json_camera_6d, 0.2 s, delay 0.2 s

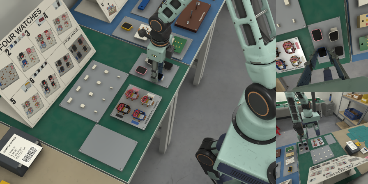R 75 -74 1369, -1 57 82, 43 -74 52, 40. Base. Camera 1114, 0 -57 -82
{"arm": {"position": [0.075, -0.074, 1.369], "rotation": [-0.903, -0.356, 0.240, 0.429, -0.741, 0.516], "gripper": 0.040}, "base": [0.000, 0.000, 0.000]}

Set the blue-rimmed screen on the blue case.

{"arm": {"position": [0.075, -0.078, 1.364], "rotation": [-0.903, -0.356, 0.240, 0.429, -0.741, 0.516], "gripper": 0.031}, "base": [0.000, 0.000, 0.000]}
